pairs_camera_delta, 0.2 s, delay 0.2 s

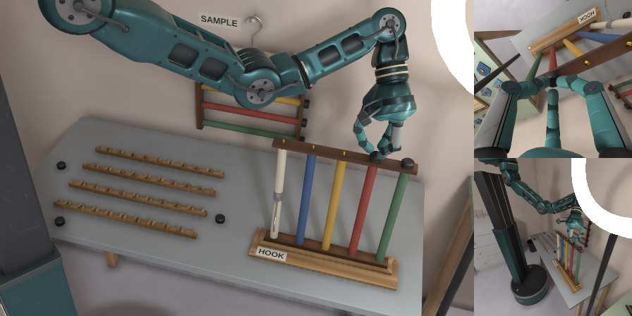R 288 -21 1088, -2 76 65, -28 -63 73, 13, tips 0 -15 152, 13 8 152, -12 7 152. Base. Camera 1759, 2 -76 -64

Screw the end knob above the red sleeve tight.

position x=-1 y=+0 z=+0 rotation rx=+1.1 ry=-40.4 rz=-33.9 grip=+13 thumb thumb_x=+0 thumb_y=-6 thumb_z=+1 index index_x=+5 index_y=+3 index_z=+1 middle middle_x=-6 middle_y=+3 middle_z=+1
